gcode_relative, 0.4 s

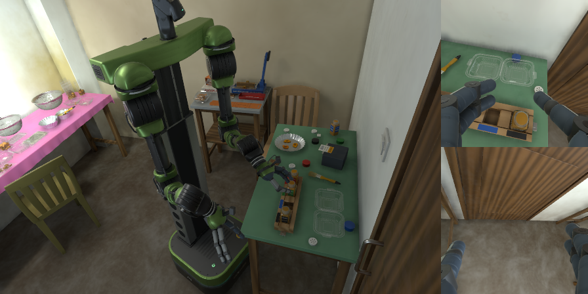R 525 -300 241, 69 -13 -72, 27 -87 41, 126, tips 0 -75 146, 12 74 147, -12 74 147. L 525 63 231, 68 36 -64, 46 -89 0, 49, tips 0 34 145, 12 -32 147, -12 -32 147. Base. Camera 918 -687 1091, -57 56 -61, 76 64 -11

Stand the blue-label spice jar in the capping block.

T1 G91 G1 X-0.2 Y0.5 Z0.2
T2 G91 G1 X-14.9 Y93.9 Z2.9 A0.2 B-0.3 C3.9 S49.3
